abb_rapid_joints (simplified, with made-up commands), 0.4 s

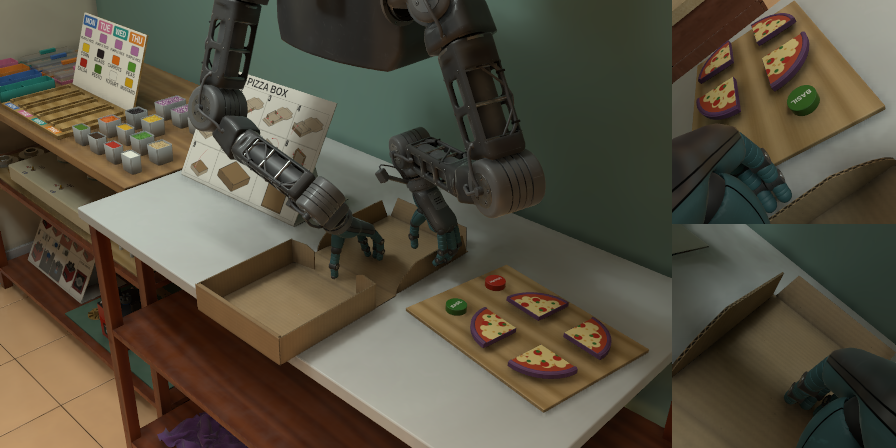R joints 19 8 -91 88 57 -84 -100, 63 63 875, -1 2 -100, -100 -4 1, 96, tips 16 -7 123, 21 104 125, 3 110 125, -13 105 121. L joints 13 39 -119 123 4 -106 -157, -37 182 912, -1 -19 -98, -1 -98 19, 49, tips 15 -15 124, 21 -79 125, 4 -79 126, -12 -79 121. Torso joints 593. Base. Camera 1133 1084 1793, -62 -62 -49, -71 71 0
T_ROB_R: MoveAbsJ [18.6,7.9,-90.9,87.9,56.5,-84.3,-100.2], v10, fine, tool0;
T_ROB_R: g_MoveTo 96.0;
T_ROB_R: Set_thumb [16.0,-6.7,123.2];
T_ROB_R: Set_index [20.9,104.4,124.7];
T_ROB_R: Set_middle [3.5,110.1,124.5];
T_ROB_R: Set_ring [-12.5,104.7,121.4];
T_ROB_L: MoveAbsJ [12.8,39.1,-118.9,122.6,4.4,-106.3,-157.2], v10, fine, tool0;
T_ROB_L: g_MoveTo 49.4;
T_ROB_L: Set_thumb [14.9,-14.6,123.9];
T_ROB_L: Set_index [20.6,-78.7,125.1];
T_ROB_L: Set_middle [3.9,-79.3,125.8];
T_ROB_L: Set_ring [-12.4,-79.1,121.3];
Set_torso [593.1];
Set_base [0.0,0.0,0.0];

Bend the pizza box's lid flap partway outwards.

T_ROB_R: MoveAbsJ [18.3,7.8,-91.7,86.7,54.8,-83.2,-100.0], v20, fine, tool0;
T_ROB_R: g_MoveTo 95.8;
T_ROB_R: Set_thumb [14.6,-6.2,123.2];
T_ROB_R: Set_index [20.8,104.0,124.2];
T_ROB_R: Set_middle [4.5,105.8,126.6];
T_ROB_L: MoveAbsJ [12.8,40.7,-119.5,126.5,3.5,-107.6,-156.1], v40, fine, tool0;
T_ROB_L: g_MoveTo 49.9;
T_ROB_L: Set_thumb [14.9,-14.5,123.9];
T_ROB_L: Set_middle [3.9,-79.1,125.7];
T_ROB_L: Set_ring [-12.6,-78.8,122.0];
